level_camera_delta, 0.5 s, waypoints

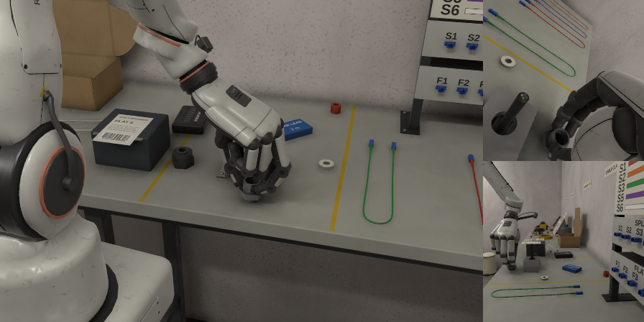R 16 515 805, 0 100 0, 94 -1 -34, 21, tips 22 47 175, 34 89 178, 9 90 177, -14 57 89, -30 56 80. Camera 1418, 0 51 86, 100 0 0

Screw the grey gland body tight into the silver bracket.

R500398511500487500485t502521493i498488496m499490496r499501492l500502494
